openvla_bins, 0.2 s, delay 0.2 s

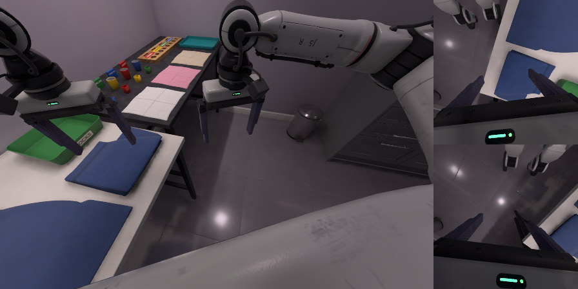R 36 -33 441, 0 62 79, -97 20 -16, 128. L -308 -1 400, 0 62 79, -97 21 -16, 128. Base. Head -15 52. Camera 1359, 0 -62 -79

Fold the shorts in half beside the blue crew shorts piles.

128 128 128 128 128 128 255 128 128 128 128 128 128 255 128 128 146 128 128
